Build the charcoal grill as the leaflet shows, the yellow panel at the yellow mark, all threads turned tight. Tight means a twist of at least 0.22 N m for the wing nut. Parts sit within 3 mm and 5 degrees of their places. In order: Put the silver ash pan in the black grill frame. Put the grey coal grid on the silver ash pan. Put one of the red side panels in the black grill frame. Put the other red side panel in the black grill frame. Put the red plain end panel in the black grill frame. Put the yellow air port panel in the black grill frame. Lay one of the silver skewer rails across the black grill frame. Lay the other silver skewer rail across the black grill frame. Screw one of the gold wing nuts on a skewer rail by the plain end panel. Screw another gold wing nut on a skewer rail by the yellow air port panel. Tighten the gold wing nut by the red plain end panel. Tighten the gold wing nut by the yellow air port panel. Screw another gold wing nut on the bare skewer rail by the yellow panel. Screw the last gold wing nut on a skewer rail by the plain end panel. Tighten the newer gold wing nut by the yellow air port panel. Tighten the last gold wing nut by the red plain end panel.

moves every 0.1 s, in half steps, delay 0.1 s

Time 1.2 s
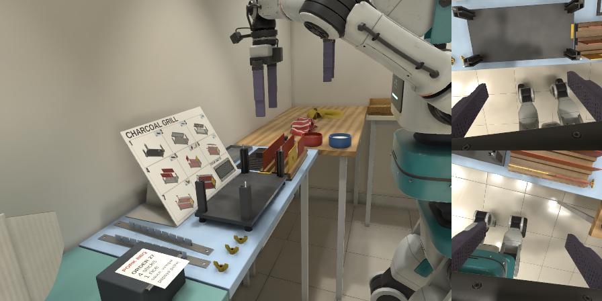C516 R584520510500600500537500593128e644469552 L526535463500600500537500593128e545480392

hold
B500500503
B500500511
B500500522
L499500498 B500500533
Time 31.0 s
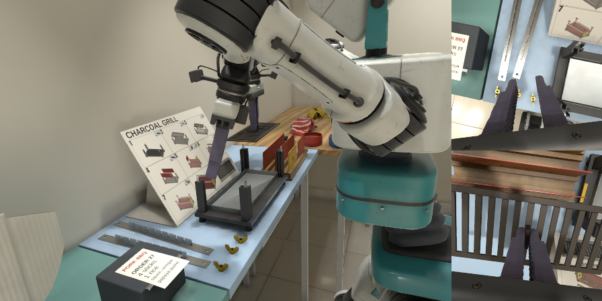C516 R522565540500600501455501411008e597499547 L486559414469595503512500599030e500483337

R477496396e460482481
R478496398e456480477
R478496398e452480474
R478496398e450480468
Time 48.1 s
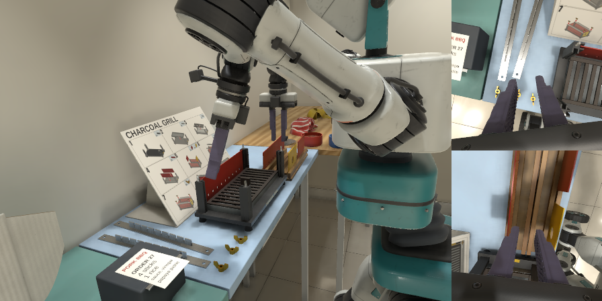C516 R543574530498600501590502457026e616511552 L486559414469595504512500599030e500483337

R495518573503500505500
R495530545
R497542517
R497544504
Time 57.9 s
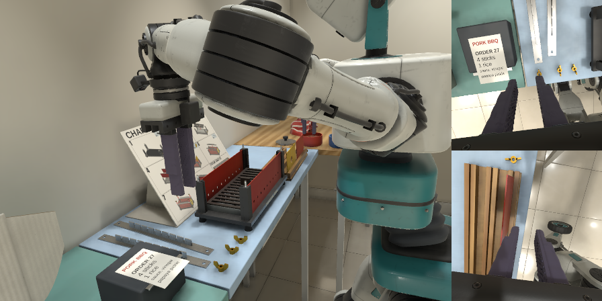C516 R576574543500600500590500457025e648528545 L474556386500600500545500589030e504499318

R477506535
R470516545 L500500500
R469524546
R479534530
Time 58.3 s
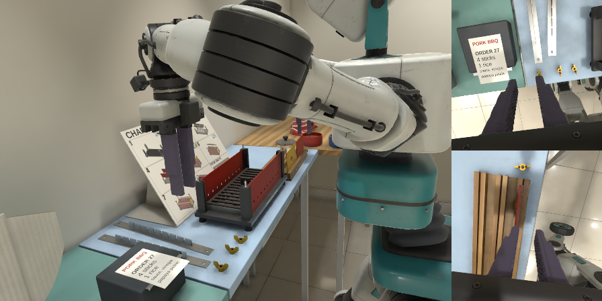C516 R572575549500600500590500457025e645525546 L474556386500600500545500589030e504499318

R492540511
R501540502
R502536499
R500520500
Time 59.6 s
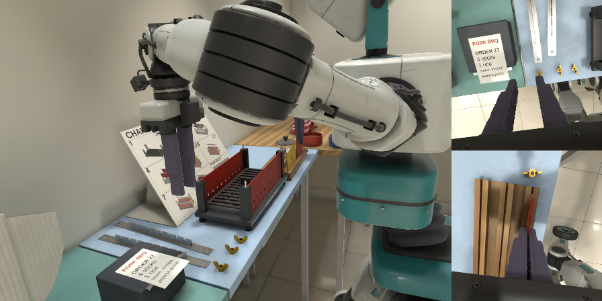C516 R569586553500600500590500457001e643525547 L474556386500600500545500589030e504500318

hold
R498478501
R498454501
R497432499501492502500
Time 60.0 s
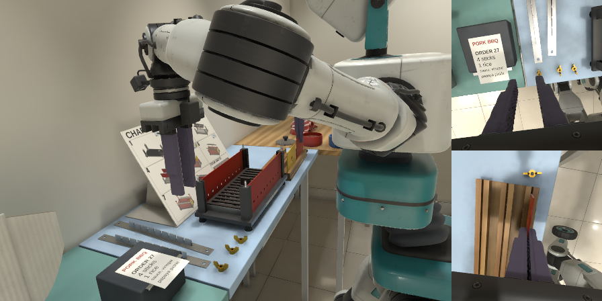C516 R569583553501600500590499457001e643525547 L474556386500600500545500589030e504500318

R496418495501484502500
R490416483500478500500
R477420466500474500500
R465426450500474500500e459456511
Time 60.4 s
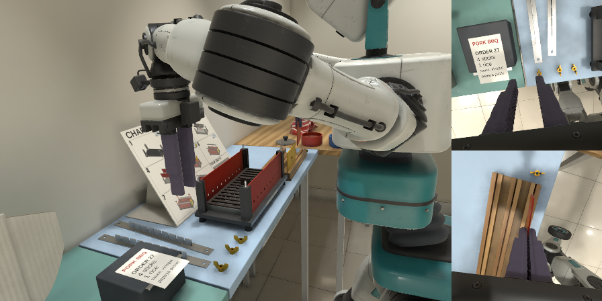C516 R567566551500600500595500469001e640521548 L474556386500600500545500589030e504499318

R460430439500474500500e449444509
R454438431500476500500e445442506
R450450426500478500500
R450464426500474500500
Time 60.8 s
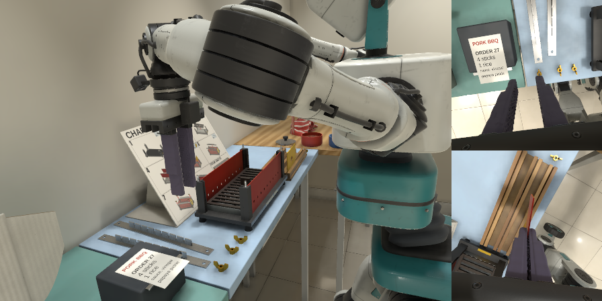C516 R558551536500600501599500488001e629510550 L474556386500600500545500589030e504499318

R452480427498470501500
R450492426498468501500
R448496423498468501500e432458488
R444498418498470501500e428458483
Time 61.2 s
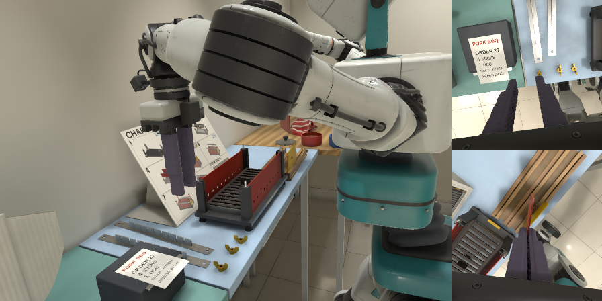C516 R547547520500600500599500512001e615501550 L474556386500600500545500589030e504499318

R442498415500472500500e422462479
R442500415500472500500e416464471
R441500413498472501500e418470468
R441500413498470501500e416476462
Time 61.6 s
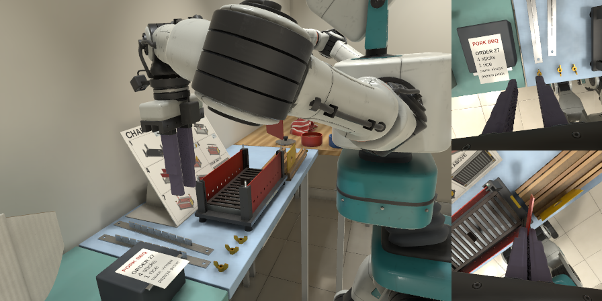C516 R534547501501600501594499533001e597491544 L474556386500600500545500589030e504499318

R442500415498468501500e417480455
R442502415498468501500e419484450
R441502413499468503500
R441506413501470502500
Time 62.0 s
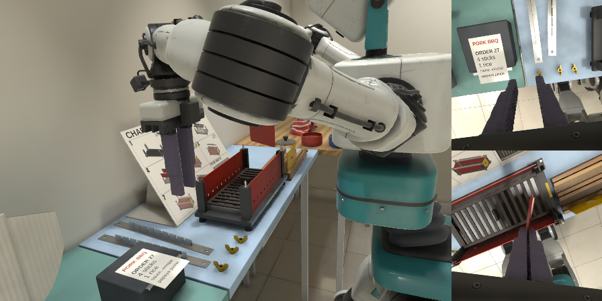C516 R521547481501600500583499555001e578487534 L474556386500600500545500589030e504500318

R442510415501474502500
R442512415498476501500
R441514417498474501500e435506429
R441516417499472503500e442506424
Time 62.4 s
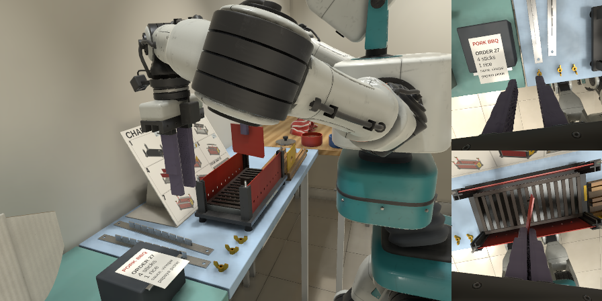C516 R508550462501600500570499571001e560487519 L474556386500600500545500589030e504499318

R442516415499472503500
R443516416498472501500
R445516420501474502500
R454512435501478502500
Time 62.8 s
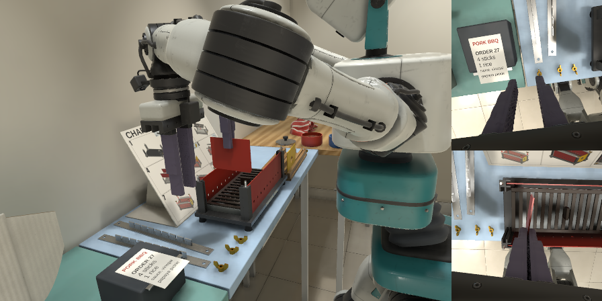C516 R496554443501600500553500585001e547490501 L474556386500600500545500589030e504499318

R468508455499484503500
R483504479
R494500496
hold
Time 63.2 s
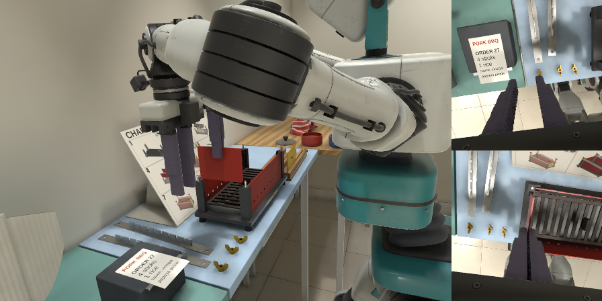C516 R490556434500600500545500590001e542494488 L474556386500600500545500589030e504499318

hold
hold
R500508500
R498518501
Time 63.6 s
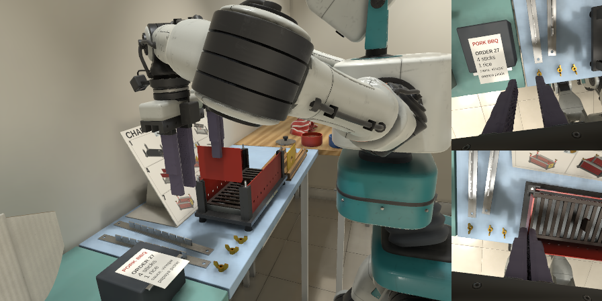C516 R490556434499600500545500589001e542494489 L474556386500600500545500589030e504500318

R499524503
R501526502
R500534500
R500546500
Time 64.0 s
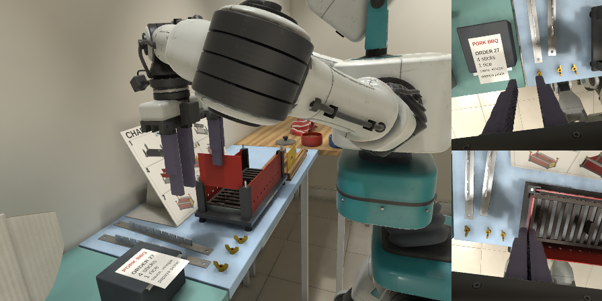C516 R490562435499600500545500589001e541496490 L474556386500600500545500589030e504500318

R500556500
R500558500e493520503
R500552500
R500544500
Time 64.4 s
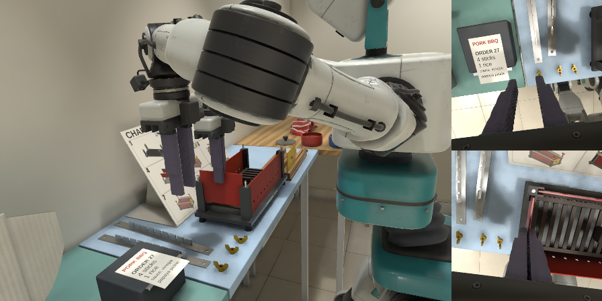C516 R490574435500600500545500589001e540501491 L474556386500600500545500589030e504499318

R500534500
R500522500
R502512499
hold
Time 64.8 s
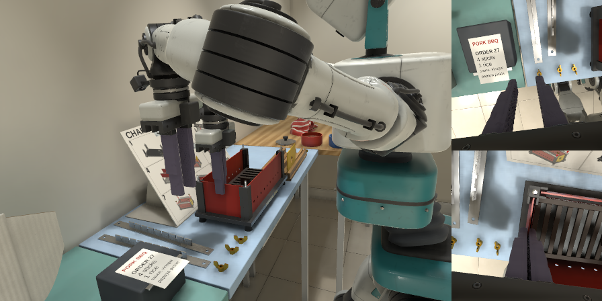C516 R490581435500600500545500589001e539504491 L474556386500600500545500589030e504499318

hold
R500500500500500500525
hold
hold
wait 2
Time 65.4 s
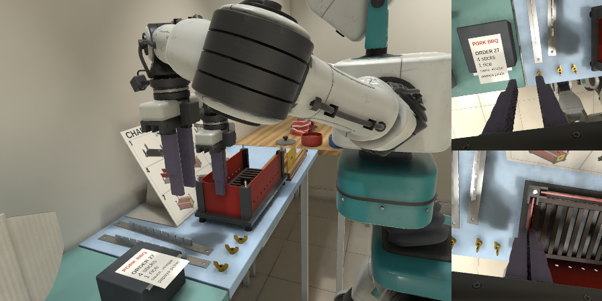C516 R490581435500600500545500589001e539505491 L474556386500600500545500589030e504499318

hold
hold
hold
R500470500
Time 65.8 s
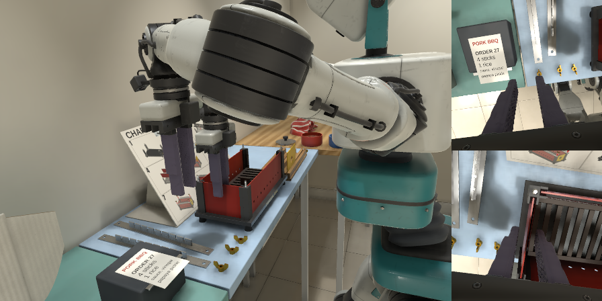C516 R490581435500600500545500589026e539505491 L474556386500600500545500589030e504499318

R501440502500502500500
R509430509500514500500
R519436522500526500500
R536460538499534498500
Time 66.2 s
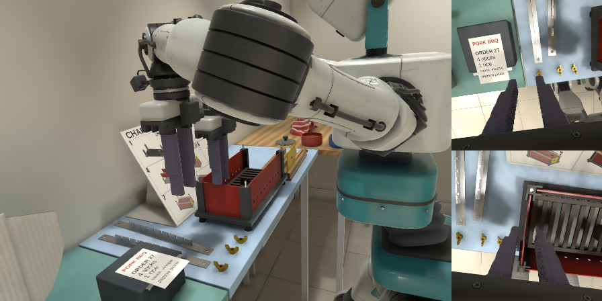C516 R491571435499600500549500587026e540500492 L474556386500600500545500589030e504499318

R552488555499536498500e534468563
R561500564500536500500e541474573
R562500566502538499500e546480573
R563500568501538497500e549482570
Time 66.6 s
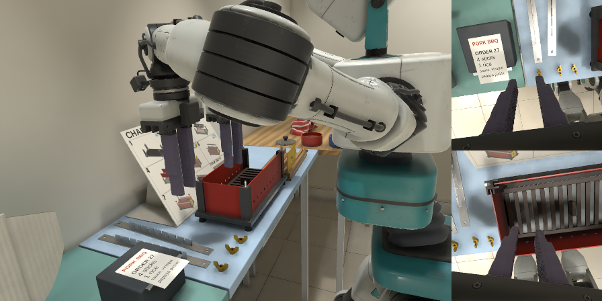C516 R501566447499600500570501571026e548493506 L474556386500600500545500589030e504500318

R563502568499536498500e555484569
R563500568499536498500
R565500567501538497500
R563500568501538497500
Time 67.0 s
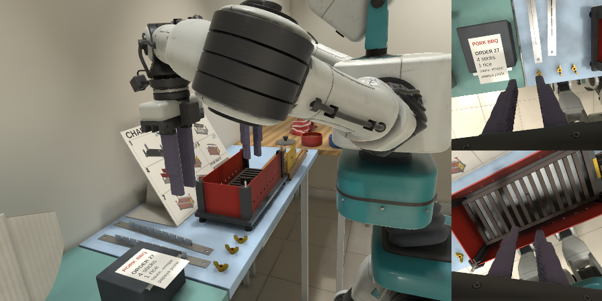C516 R515566462499600499588501548026e560489521 L474556386500600500545500589030e504500318

R563500568502536499500
R564500569502536499500e578496552
R563500568499536498500e582500547
R558500561499536498500
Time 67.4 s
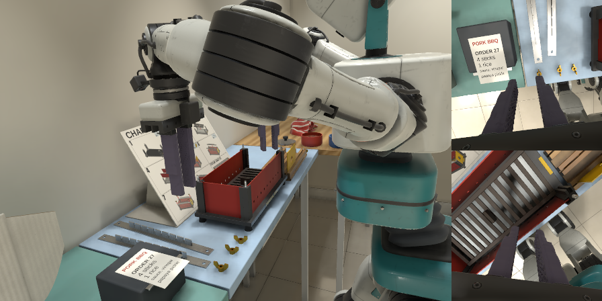C516 R529566477499600500598501521026e577488534 L474556386500600500545500589030e504500318

R552500555501538497500
R539500541501538497500
R528502531502536499500
R538506542502532499500
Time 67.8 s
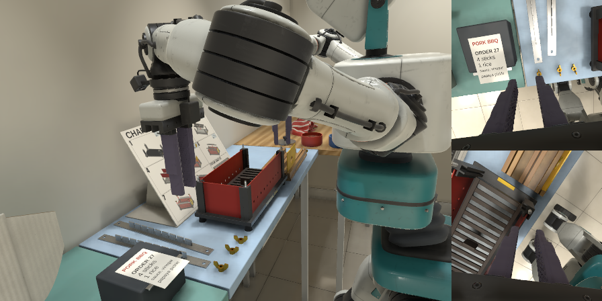C516 R540566489500600499600500492026e593490543 L474556386500600500545500589030e504500318

R554512558500530500500e583528527
R566522569500528500500e600542528
R566528570502526499500
R553528557501522497500
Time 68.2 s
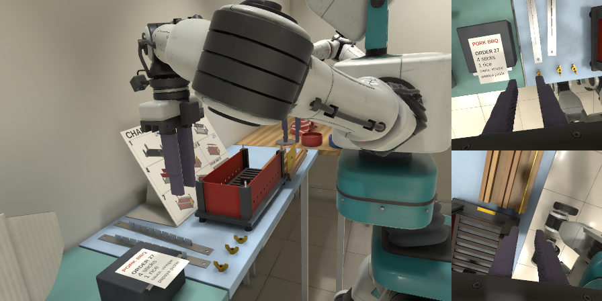C516 R551569501499600499595501469026e610497548 L474556386500600500545500589030e504499318

R538524539501516497500
R521514521502508499500
hold
hold
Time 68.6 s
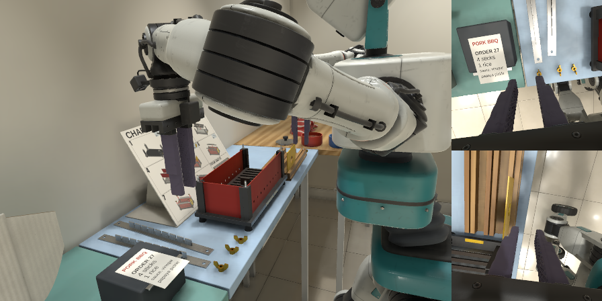C516 R560574510499600500590500457026e624507551 L474556386500600500545500589030e504499318

hold
hold
R486502518
R474506534
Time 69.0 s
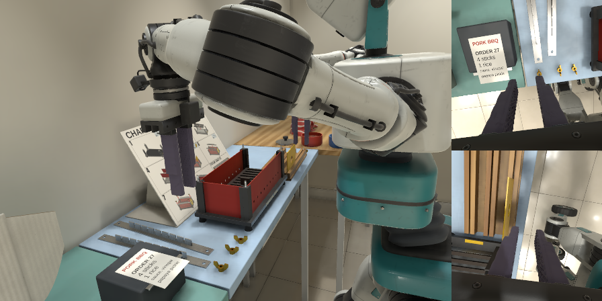C516 R560574510500600500590500457026e624507551 L474556386500600500545500589030e504499318

R469516541
R468524540500498500500
R479534525
R493540508500500500500e494502501
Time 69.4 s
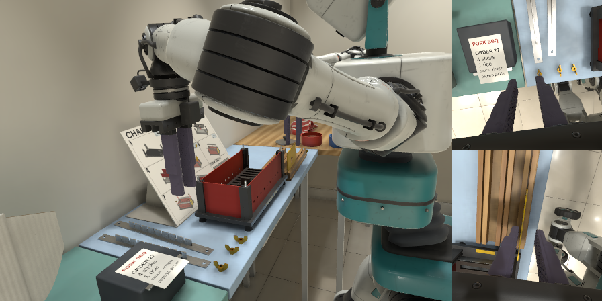C516 R554577518500600500591500457026e621508551 L474556386500600500545500589030e504499318

R500538500
R500532500
R502520499
R500506500
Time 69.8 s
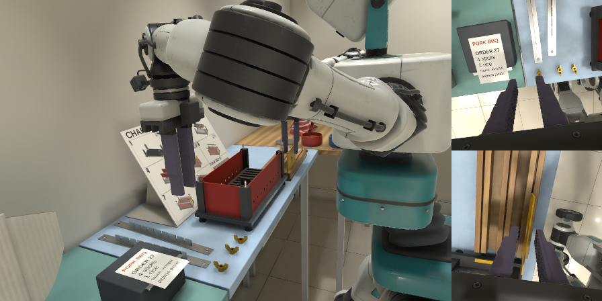C516 R553585519500600500591500457026e620509551 L474556386500600500545500589030e504500318

hold
hold
R500500500500500500474
hold
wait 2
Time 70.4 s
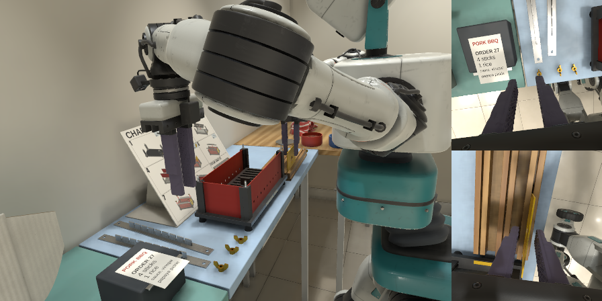C516 R553586519500600500590500457019e620510552 L474556386500600500545500589030e504499318

hold
hold
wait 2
R500478500
R497454499500496500500
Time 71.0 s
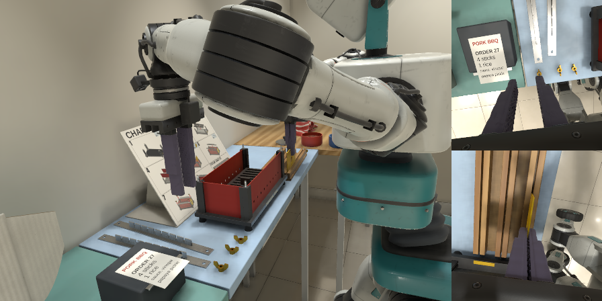C516 R553586519500600500591500457001e620510552 L474556386500600500545500589030e504499318

R491436495500478500500
R482424491501458502500
R474412488501438502500
R468406484500424500500e464452488
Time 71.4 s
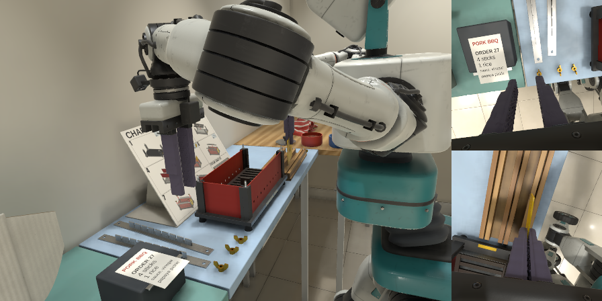C516 R551573518500600500596500473001e619506551 L474556386500600500545500589030e504499318

R467410482500420500500e460452486
R467420482500418500500e460460486
R452440474500420500500e443462483
R433460465500424500500e424464479
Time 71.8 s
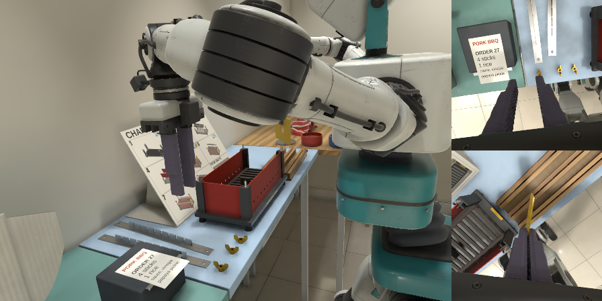C516 R544553514500600500594500533001e611496548 L474556386500600500545500589030e504499318

R427492462502424499500e419478479
R432518464500426500500e425496482
R448532474499442503500
R465536483501460502500
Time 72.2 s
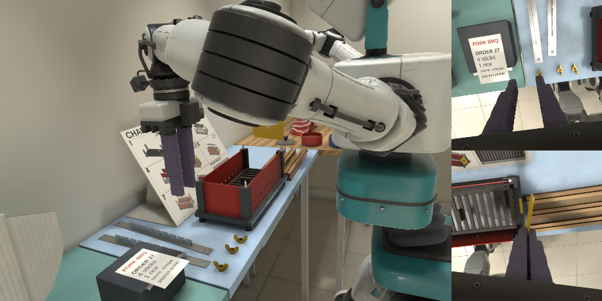C516 R529551506501600500561499579001e593491543 L474556386500600500545500589030e504499318

R484522490501478502500
R496506497
hold
hold
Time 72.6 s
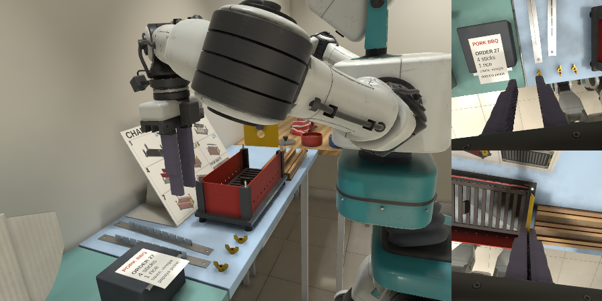C516 R524556504500600500544500590001e588493543 L474556386500600500545500589030e504499318

hold
R500508500
R500518500
R500524500
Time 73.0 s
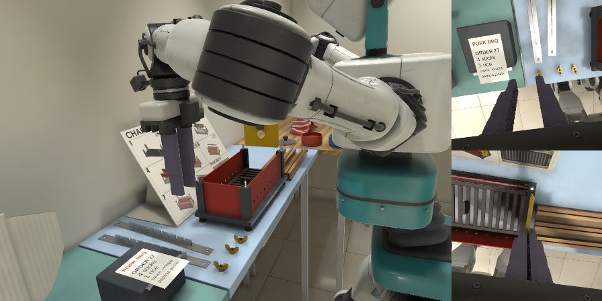C516 R525556504500600500544500590001e589493543 L474556386500600500545500589030e504499318

R501526502
R500536500
R500546500
R500554500e498516505
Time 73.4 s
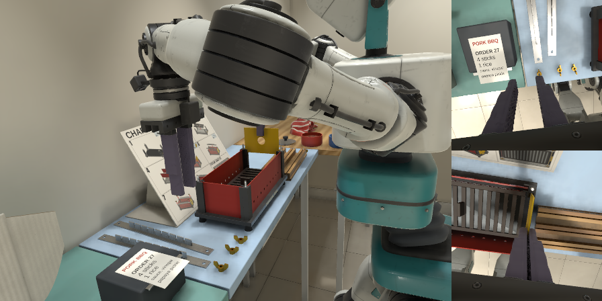C516 R524563504500600500544500590001e588496544 L474556386500600500545500589030e504499318

R500558500e495516504
R500552500e496518506
R500544500e495516504
R500534500
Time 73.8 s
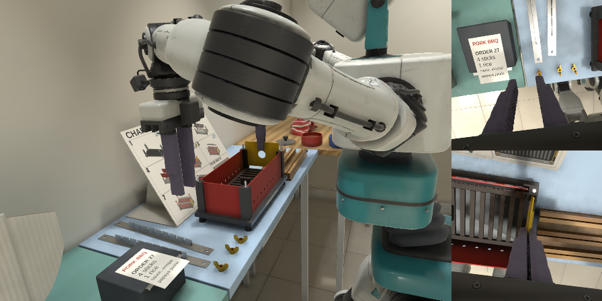C516 R524575504500600500544500590001e587500545 L474556386500600500545500589030e504499318

R502522499
R500510500
hold
R500500500
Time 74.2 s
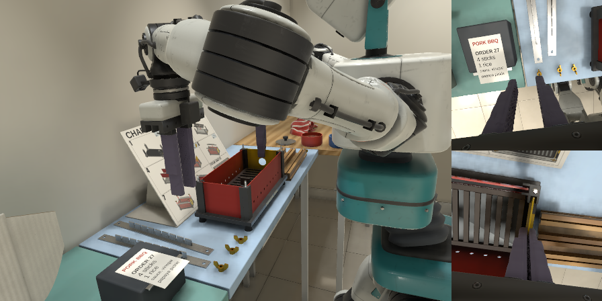C516 R525581504500600500544500590001e586503546 L474556386500600500545500589030e504499318

hold
R500500500498500501525
hold
hold
hold
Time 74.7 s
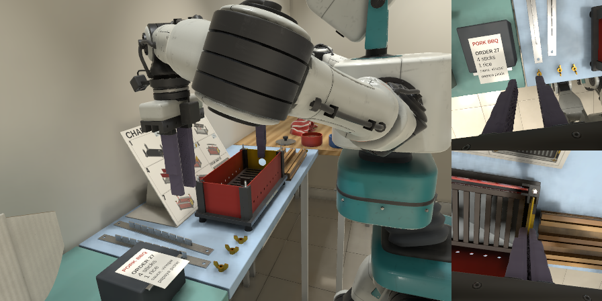C516 R525581504499600499544501590001e587503546 L474556386500600500545500589030e504499318

hold
hold
hold
hold
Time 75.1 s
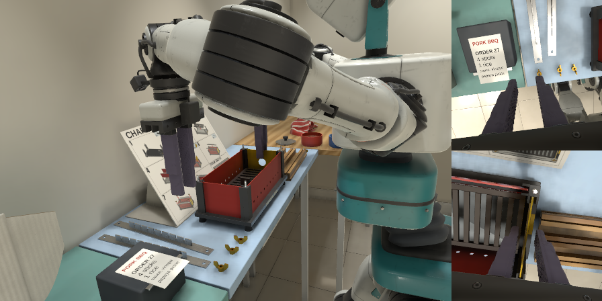C516 R524581504499600499544501590026e587503546 L474556386500600500545500589030e504499318

hold
hold
R501470502502500499504 L494520510500500500490
R503442507 L487544519
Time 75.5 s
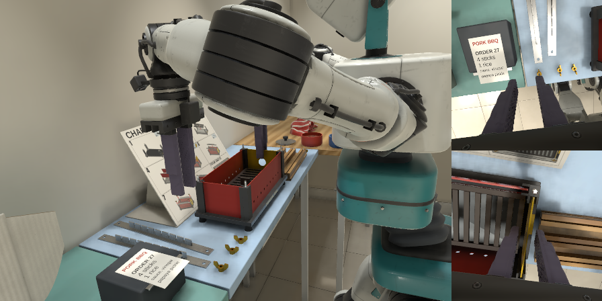C516 R524581504499600499544501590026e587503546 L474556386500600500545500589030e504499318

R512434534501504502500 L483564526e482500522
R524440564502508504500 L479576530
R531458585503510505500 L477580535
R534480590503510505500e577512517 L477580535
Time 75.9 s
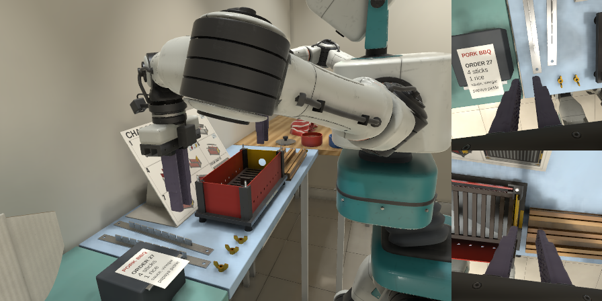C516 R527568512498600501547500588030e595500547 L471569392500600500545500589020e500500323

R530494577504506505500 L478580533
R521500554504504503500 L477574531
R511502528503504501500 L482560524e477526526
R502500510 L488542517e484522518
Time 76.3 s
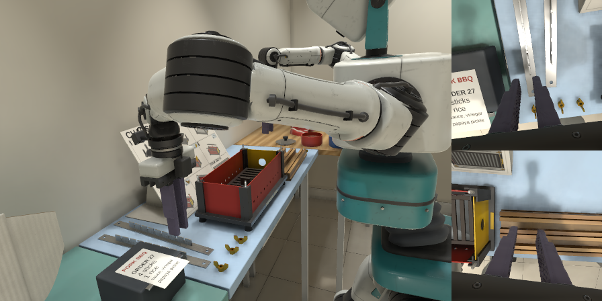C516 R534565528494600503552501586030e608503550 L466587399501600500545500589020e493504331

L494520510e493512508
hold
hold
hold
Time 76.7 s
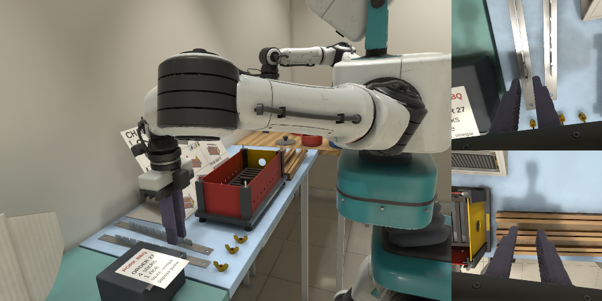C516 R534565529494600504553500585030e609503550 L464593402500600500545500589020e491507334

L500500500
L489504505
L469510515
L450514526
